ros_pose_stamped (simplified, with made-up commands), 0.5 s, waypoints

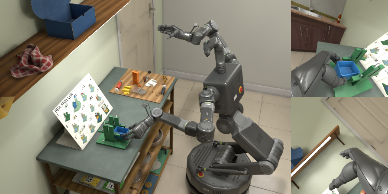R 464 84 469, 50 86 6, 82 -49 28, 96, tips 15 -12 123, 21 106 124, 4 106 125, -13 107 122, -28 104 102. L 397 662 72, 81 20 -56, 24 -97 -1, 51, tips 15 -14 124, 24 -80 126, 6 -80 125, -10 -42 56, -22 -42 51. Base. Camera -492 1777 1382, 44 -67 -59, -85 -53 -3
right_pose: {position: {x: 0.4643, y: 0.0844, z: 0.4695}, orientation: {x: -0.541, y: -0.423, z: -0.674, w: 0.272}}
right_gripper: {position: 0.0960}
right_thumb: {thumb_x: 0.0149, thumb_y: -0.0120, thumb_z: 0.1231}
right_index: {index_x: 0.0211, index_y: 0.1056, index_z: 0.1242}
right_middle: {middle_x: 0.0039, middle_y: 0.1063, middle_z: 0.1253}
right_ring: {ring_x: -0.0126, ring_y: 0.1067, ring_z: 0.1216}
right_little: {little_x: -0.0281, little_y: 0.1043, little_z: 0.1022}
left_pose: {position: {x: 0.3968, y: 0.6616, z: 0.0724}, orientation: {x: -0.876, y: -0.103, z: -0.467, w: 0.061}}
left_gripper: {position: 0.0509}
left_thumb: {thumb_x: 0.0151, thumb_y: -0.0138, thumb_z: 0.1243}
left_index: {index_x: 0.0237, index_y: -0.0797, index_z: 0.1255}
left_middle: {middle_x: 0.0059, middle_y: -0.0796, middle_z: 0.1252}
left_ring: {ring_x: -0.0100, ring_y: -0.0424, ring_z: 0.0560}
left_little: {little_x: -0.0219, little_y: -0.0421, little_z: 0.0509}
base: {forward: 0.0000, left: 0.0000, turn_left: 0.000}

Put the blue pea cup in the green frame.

right_pose: {position: {x: 0.4645, y: 0.0844, z: 0.4694}, orientation: {x: -0.541, y: -0.423, z: -0.675, w: 0.272}}
left_pose: {position: {x: 0.4012, y: 0.6624, z: 0.0508}, orientation: {x: -0.876, y: -0.103, z: -0.467, w: 0.061}}
left_gripper: {position: 0.0364}
left_thumb: {thumb_x: 0.0162, thumb_y: -0.0317, thumb_z: 0.1214}
left_index: {index_x: 0.0235, index_y: -0.0706, index_z: 0.1247}
left_middle: {middle_x: 0.0063, middle_y: -0.0705, middle_z: 0.1235}
left_ring: {ring_x: -0.0104, ring_y: -0.0418, ring_z: 0.0566}
left_little: {little_x: -0.0216, little_y: -0.0421, little_z: 0.0507}
